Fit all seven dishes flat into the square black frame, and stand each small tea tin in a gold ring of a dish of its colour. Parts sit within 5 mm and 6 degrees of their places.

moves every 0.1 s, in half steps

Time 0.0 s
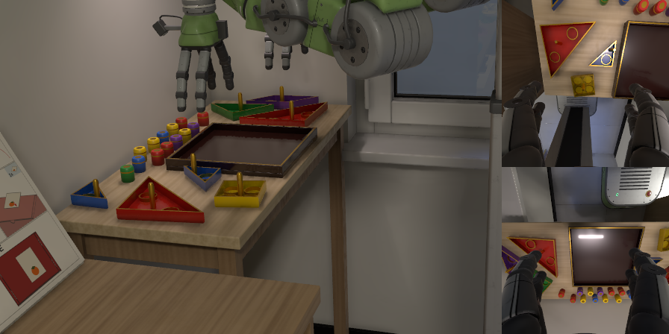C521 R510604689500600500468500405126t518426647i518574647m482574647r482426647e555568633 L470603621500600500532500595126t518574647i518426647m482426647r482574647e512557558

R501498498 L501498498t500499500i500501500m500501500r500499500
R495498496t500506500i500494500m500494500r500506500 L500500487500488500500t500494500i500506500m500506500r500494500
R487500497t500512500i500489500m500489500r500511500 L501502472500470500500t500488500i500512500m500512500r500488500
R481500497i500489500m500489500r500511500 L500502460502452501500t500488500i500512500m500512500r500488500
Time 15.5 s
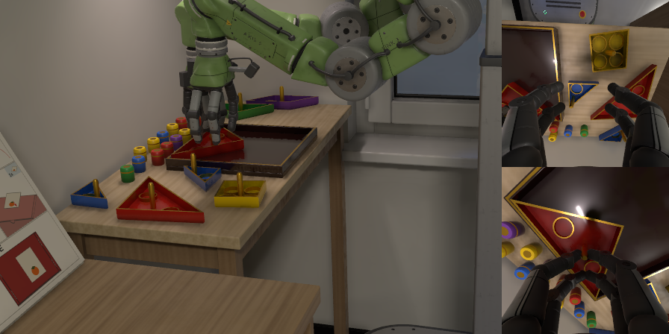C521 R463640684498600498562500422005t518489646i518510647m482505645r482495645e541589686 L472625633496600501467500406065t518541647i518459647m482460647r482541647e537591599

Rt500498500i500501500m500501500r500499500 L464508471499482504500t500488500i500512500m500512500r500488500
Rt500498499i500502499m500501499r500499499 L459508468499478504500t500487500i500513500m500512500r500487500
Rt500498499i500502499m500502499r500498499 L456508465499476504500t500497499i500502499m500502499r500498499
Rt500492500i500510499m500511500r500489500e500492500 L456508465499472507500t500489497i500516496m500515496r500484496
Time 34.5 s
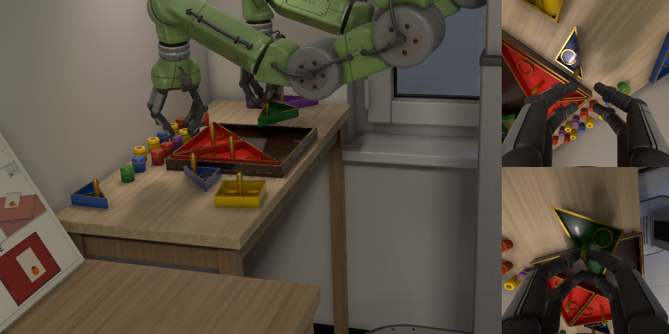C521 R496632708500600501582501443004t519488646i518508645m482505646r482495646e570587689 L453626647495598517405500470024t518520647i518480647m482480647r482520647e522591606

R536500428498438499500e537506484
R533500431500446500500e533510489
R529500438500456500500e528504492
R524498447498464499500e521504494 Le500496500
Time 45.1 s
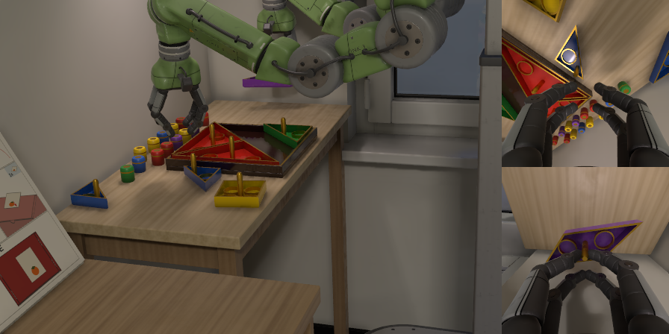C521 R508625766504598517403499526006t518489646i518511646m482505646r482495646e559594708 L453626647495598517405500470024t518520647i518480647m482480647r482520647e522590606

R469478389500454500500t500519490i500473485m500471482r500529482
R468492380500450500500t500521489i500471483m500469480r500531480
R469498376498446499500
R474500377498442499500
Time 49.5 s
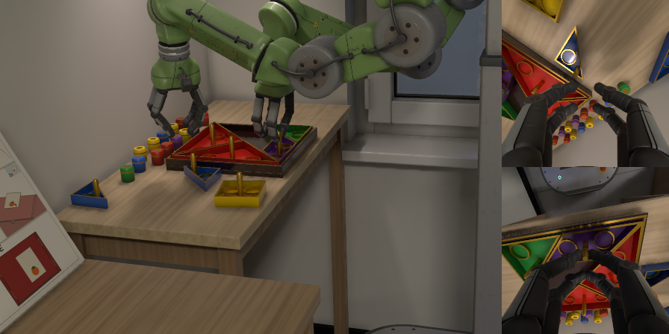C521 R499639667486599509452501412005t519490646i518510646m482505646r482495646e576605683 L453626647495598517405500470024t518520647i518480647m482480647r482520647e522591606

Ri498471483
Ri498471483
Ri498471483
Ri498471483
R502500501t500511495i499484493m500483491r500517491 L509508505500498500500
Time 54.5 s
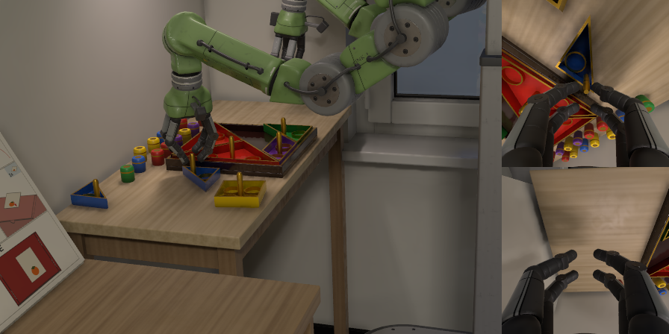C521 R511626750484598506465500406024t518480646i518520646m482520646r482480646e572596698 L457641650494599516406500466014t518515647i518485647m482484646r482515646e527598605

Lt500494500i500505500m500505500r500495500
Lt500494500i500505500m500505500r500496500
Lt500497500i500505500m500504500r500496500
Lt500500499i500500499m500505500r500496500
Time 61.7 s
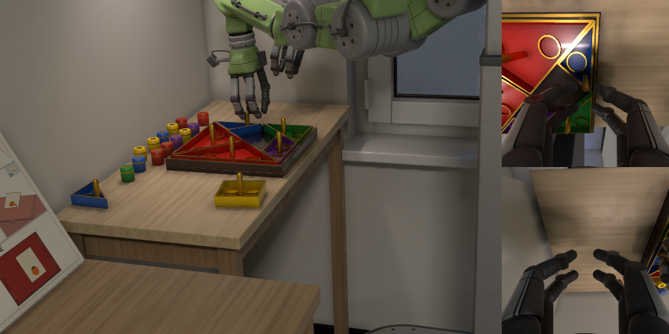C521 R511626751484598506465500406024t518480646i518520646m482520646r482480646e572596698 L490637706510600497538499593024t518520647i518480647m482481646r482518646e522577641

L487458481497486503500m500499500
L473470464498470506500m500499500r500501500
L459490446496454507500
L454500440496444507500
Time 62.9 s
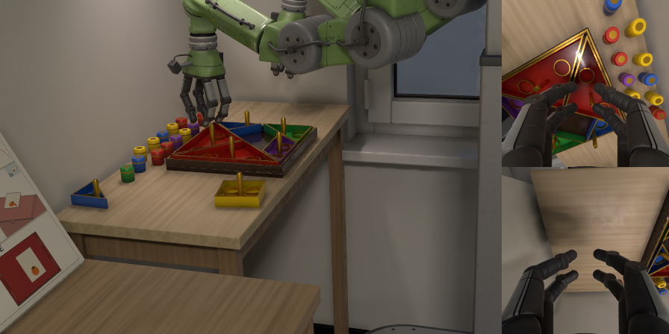C521 R511626751484598506465500406024t518480646i518520646m482520646r482480646e572596698 L463632678495600498429497570024t518520647i518480647m482480646r482520646e519585625

L451500450505430510500
L452500448506430511500
L449498448508430512500
L451498447509430511500
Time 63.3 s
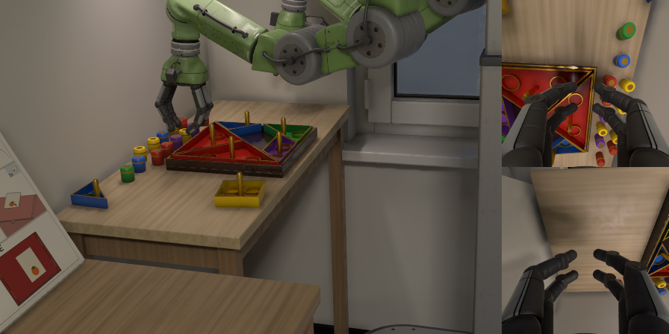C521 R511626750484598506465500406024t518480646i518520646m482520646r482480646e572595697 L452632667488599499404488524024t518520647i518480647m482480646r482520646e517589620

L449498446511430509500
L447498442512428510500
L447496439512426510500
L450496438513430509500
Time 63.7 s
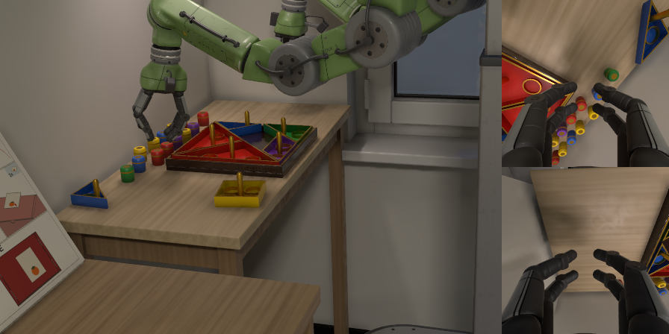C521 R511626750484598506465500406024t518480646i518520646m482520646r482480646e572595697 L440632655482598499406482471024t518520647i518480647m482480646r482520646e514592616

L450496438515432510500
L451496437515434510500
L451496434515434510500
L450496433518436510500
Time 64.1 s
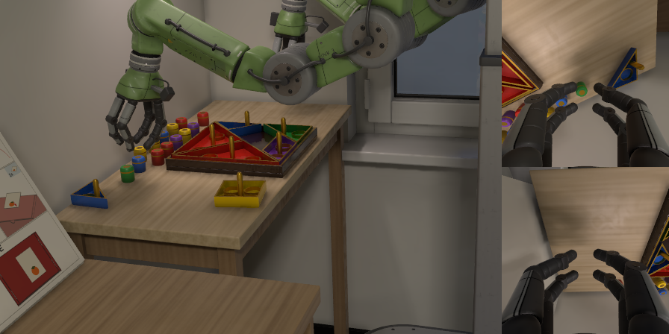C521 R511626750484598506465500406024t518480646i518520646m482520646r482480646e572595697 L429631642475597500433483428024t518520647i518480647m482480646r482520646e511595611

L452496433519438509500
L454496431518442507500
L455498432516446509500
L459500438515452507500
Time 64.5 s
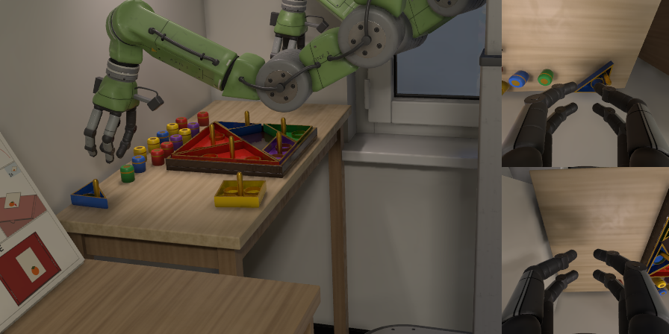C521 R511626750484598506465500406024t518480646i518520646m482520646r482480646e572595697 L418631628470595501471492405024t518520647i518480647m482480646r482520646e507596606

L463502445513458506500
L471512454512466505500
L481520467509474505500
L492512482
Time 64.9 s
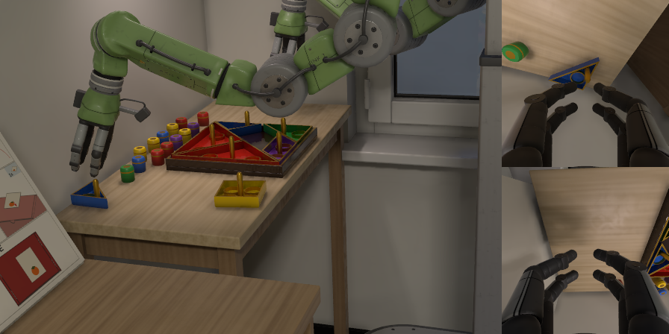C521 R511626750484598506465500406024t518480646i518520646m482520646r482480646e572595697 L411634618466594501497500400024t518520647i518480647m482480646r482520646e504597603

L498502493502496501500
hold
hold
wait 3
L504498501
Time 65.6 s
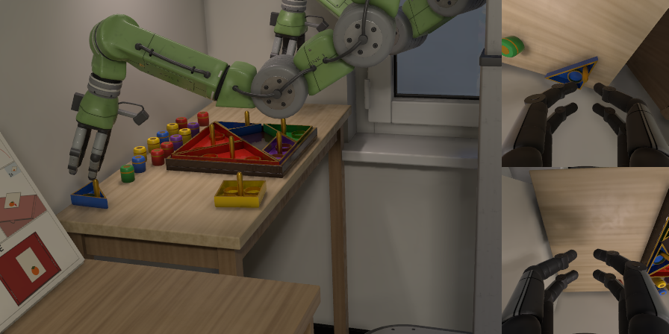C521 R511626750484598506465500406024t518480646i518520646m482520646r482480646e572595697 L411634617466594501499500400024t518520647i518480647m482480646r482520646e504597602

hold
hold
hold
L500514500t500499500i500502500m500501500r500499500
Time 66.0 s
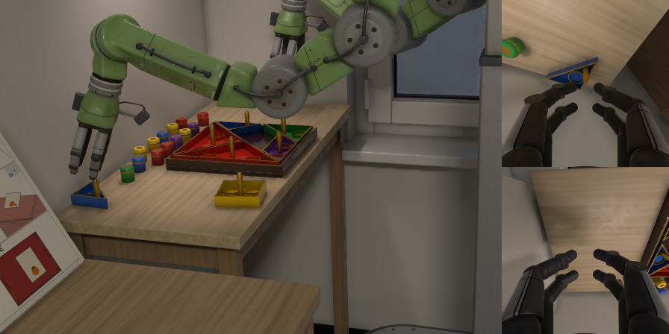C521 R511626750484598506465500406024t518480646i518520646m482520646r482480646e572595697 L411634617466594501499500400024t518520647i518480647m482480646r482520646e505597602

L500528500t500493498i500510497m500509497r500491497
L500530500t500498500i500502500m500502500r500499500
L500524500t500495498i500508497m500507498r500493498
L501514498t500502501i500497501m500498502r500502502
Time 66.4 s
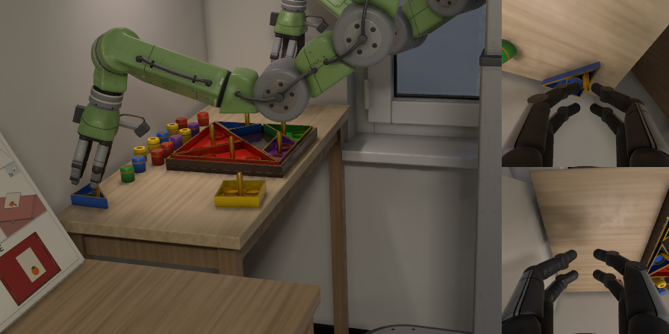C521 R511626750484598506465500406024t518480646i518520646m482520646r482480646e572595697 L410640618466594501499500400013t518515645i518486645m482486645r482515645e505599602

L503506500m500498501
L503502500
Li500498501
Lr500501500
hold
Lt500497500i500502500m500502500r500497500
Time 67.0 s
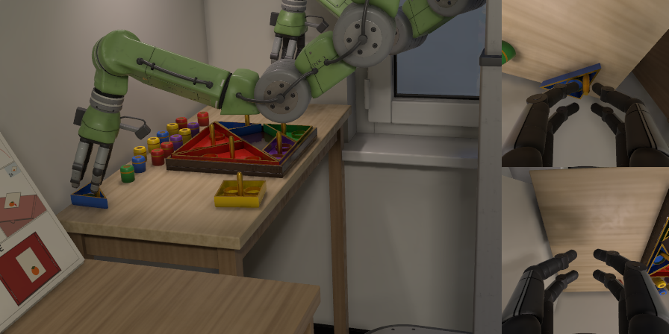C521 R511626750484598506465500406024t518480646i518520646m482520646r482480646e572595697 L411641618466594501499500400018t518517647i518483647m482483646r482517647e506599602

Lt500495500i500505500m500505500r500495500
Lr500495500
Lt500495500i500505500m500505500r500494500
Lt500495500i500505500m500505500r500495500
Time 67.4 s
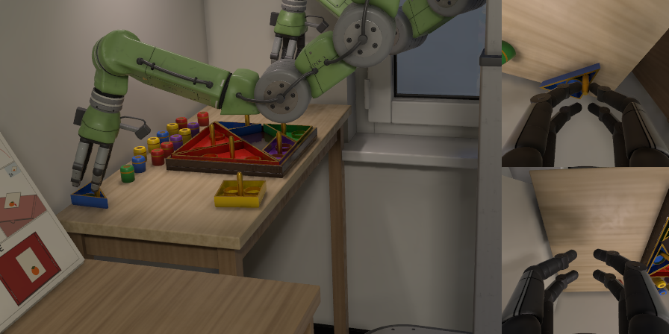C521 R511626750484598506465500406024t518480646i518520646m482520646r482480646e572595697 L411641618466594501499500400009t518512647i518487647m482488646r482511647e506599602

Lt500497500i500502500m500505500r500495500
Lt500501500i500500499m500505500r500494500
Li500500499m500505500
Lt500497499i500503499m500501499r500498499
Lt500488495i500515494m500512494r500488493
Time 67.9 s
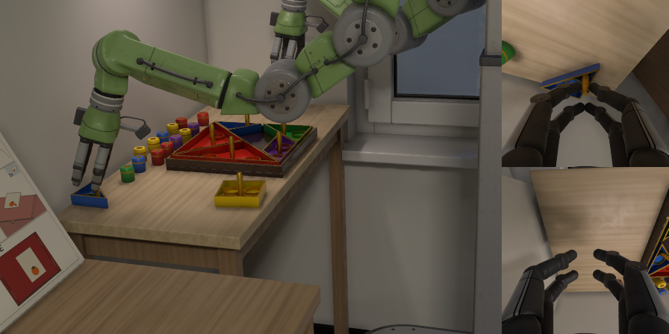C521 R511626750484598506465500406024t518480646i518520646m482520646r482480646e572595697 L411641618466594501499500400009t518512647i518487647m482492647r482506647e506599602

Lt500480490i500527487m500523486r500477485
Lt500477487i500533480m500529481r500470480
Li500533481r500472482
hold
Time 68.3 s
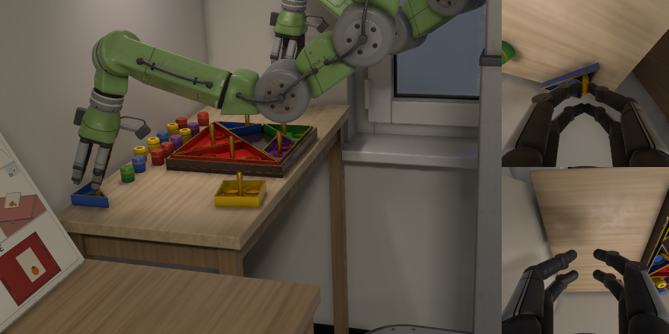C521 R511626750484598506465500406024t518480646i518520646m482520646r482480646e572595697 L411641618466594501499500400004t518509646i518489646m482494645r482504645e506599602

Lm500528483
hold
hold
L503476500499502502500
L507454504499506502500
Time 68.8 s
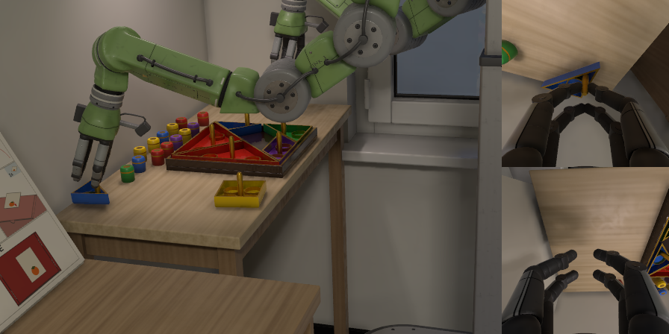C521 R511626750484598506465500406024t518480646i518520646m482520646r482480646e572595697 L411638618465594501498500400004t518509646i518489646m482494645r482504645e506599602

L522436514500510500500
L540430527500512500500
L563434544500518500500
L585446557498522499500
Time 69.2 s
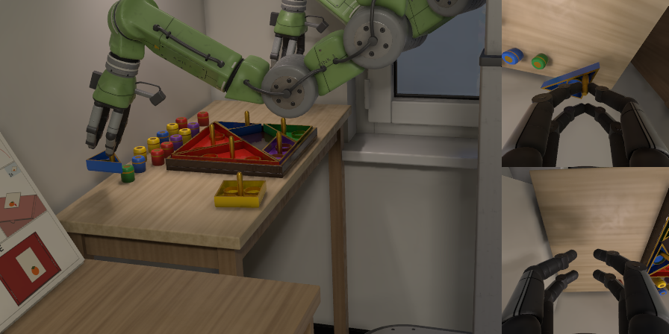C521 R511626750484598506465500406024t518480646i518520646m482520646r482480646e572595697 L419626623465594504489500401004t518509646i518489646m482494645r482504645e509598604

L599464566500524497500
L603480570501526498500
L605490572501528498500
L606496573500528497500
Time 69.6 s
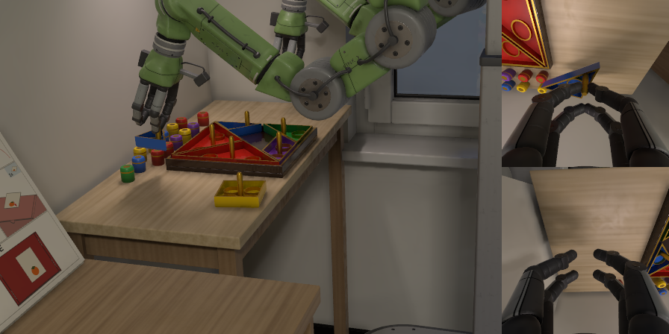C521 R511626750484598506465500406024t518480646i518520646m482520646r482480646e572595697 L443620640467594511468500405004t518509646i518489646m482494645r482504645e522600605

L608500574500528497500
L609500573501530498500
L609500573501530498500
L607502571501528498500
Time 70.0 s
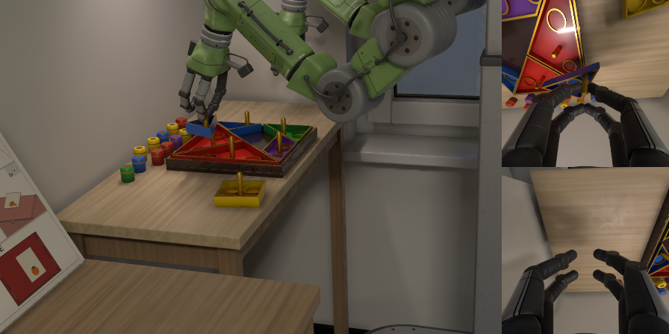C521 R511626750484599506465500406024t518480646i518520646m482520646r482480646e572595698 L463620654470594516452500413004t518509646i518489646m482494645r482504645e534602604

L604504569500526500500
L599508566501524498500
L588520557500520497500
L571532546500516497500
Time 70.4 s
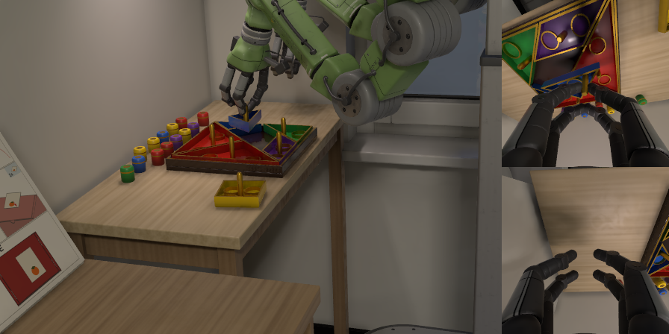C521 R511626750484598506465500406024t518480646i518520646m482520646r482480646e572595698 L483623668473594521438499422004t518509646i518489646m482494645r482504645e541604603

L548542530501512498500
L527542515501508498500
L512526505
hold
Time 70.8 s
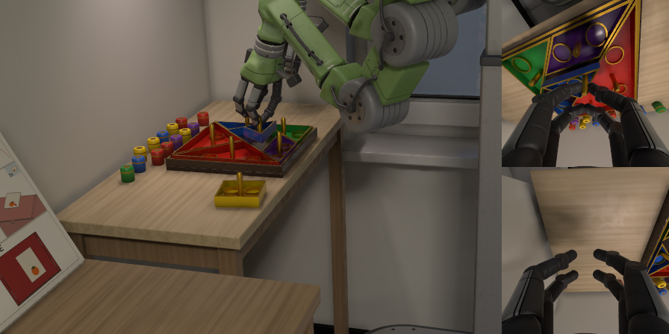C521 R511626750484598506465500406024t518480646i518520646m482520646r482480646e572595698 L490631672475594522433499426004t518509646i518489646m482494645r482504645e544607601

L501500498
Lt501479489
hold
hold
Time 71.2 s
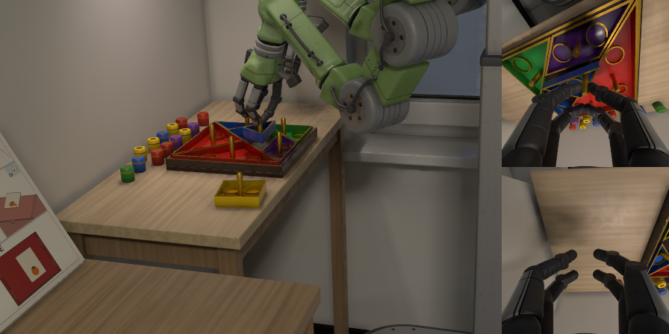C521 R511626750484598506465500406024t518480646i518520646m482520646r482480646e572595698 L490631672475594522433500426004t519509646i518489646m482494645r482504645e544607601

L501502498500504500500
L501506498498506499500
L501508498
L501510498
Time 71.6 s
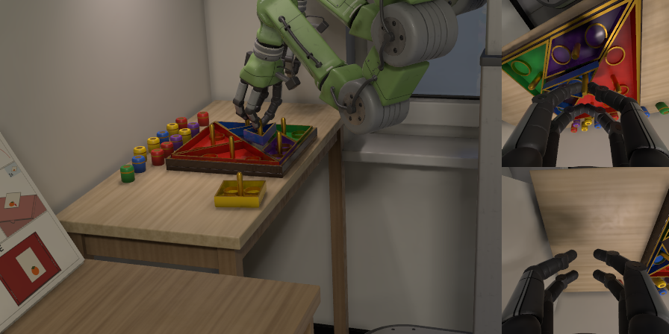C521 R511626750484598506465500406024t518480646i518520646m482520646r482480646e572595698 L490632672476594522431500428004t519509646i518489646m482494645r482504645e544607601

L501514498
L501518498
L501522496
L502526494
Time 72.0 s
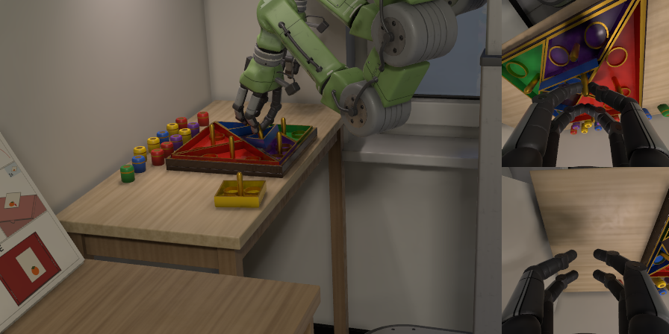C521 R511626750484598506465500406024t518480646i518520646m482520646r482480646e572595698 L490635672475594523431500428004t519510646i518490645m482494645r482504645e544608601

L504526493
L505524494
Lt500480489i500525485
L503500497499500502500i500523486
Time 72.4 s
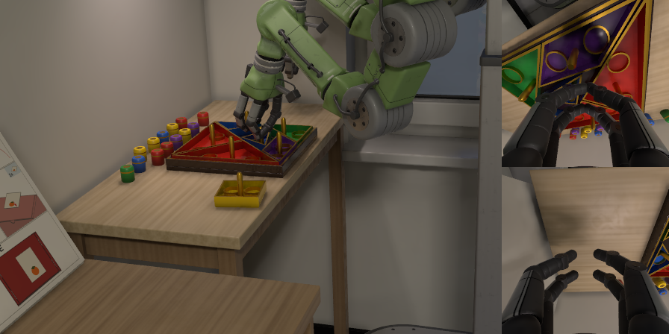C521 R511626750484598506465500406024t518480646i518520646m482520646r482480646e572595698 L490638672476595522431499428000t519506645i518497643m482494645r482504645e545609599

Lt499501502i500495504m500499502r500501502
Lt500499502i500498504m500502502r500500502
Lt500498501i500499503m500502501
Lt500498499m500502499r500498499
L495484496498502499500t500500499i500499500m500499499r500500499
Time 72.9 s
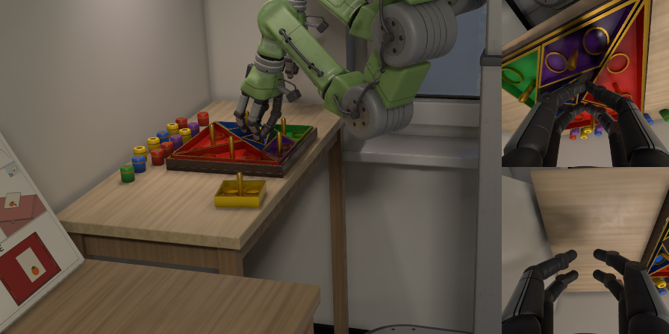C521 R511626750484598506465500406024t518480646i518520646m482520646r482480646e572595698 L490638672476595522431499428000t519507647i518493647m482493647r482507648e545609599

L488462492494506495500t500506499i500493500m500493499r500506499
L478444489488512492500t500511500i500488500m500489500r500512500
L469434487484518488500t500512500i500488500m500488500r500513500
L466430487481520486500m500492500r500509500
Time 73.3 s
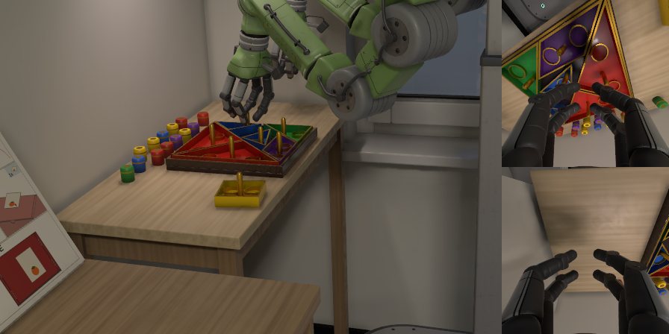C521 R511626750484598506465500406024t518480646i518520646m482520646r482480646e572595698 L486628669483597516425497434016t519517647i518484647m482484647r482515647e539603606

L465428486480522483500
L469430484480522483500
L473436485483520486500
L478448486488516490500
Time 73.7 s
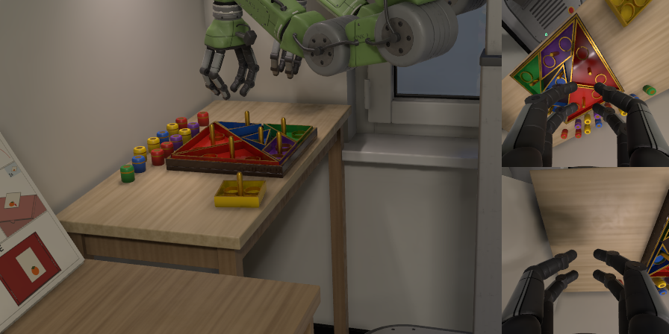C521 R511626750484598506465500406024t518480646i518520646m482520646r482480646e572595698 L478612666497600503415499448024t519520647i518480647m482480647r482520647e530583613

L482460487494510492500
L491478492
L497492497498502499500
hold
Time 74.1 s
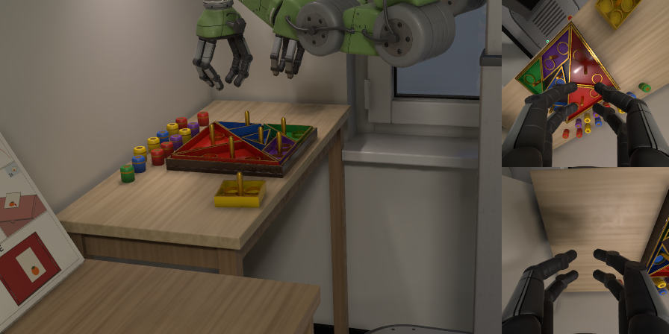C521 R511626750484598506465500406024t518480646i518520646m482520646r482480646e572595698 L476609665500600501413500451024t519520647i518480647m482480647r482520647e528574614

hold
L510494522
L519488548
L527490570
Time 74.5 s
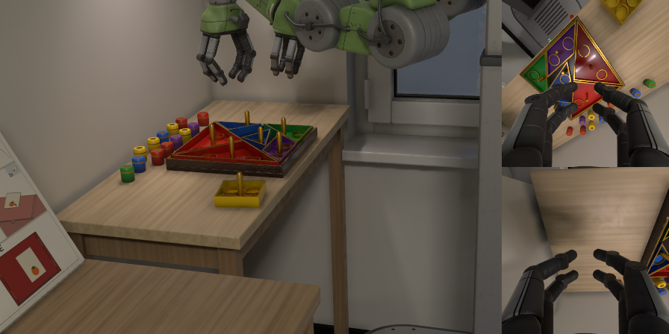C521 R511626750484598506465500406024t518480646i518520646m482520646r482480646e572595697 L479607672500600500413500451024t519520647i518480647m482480647r482520647e527573617

L530496576
L526502568
L521506550
L512504526
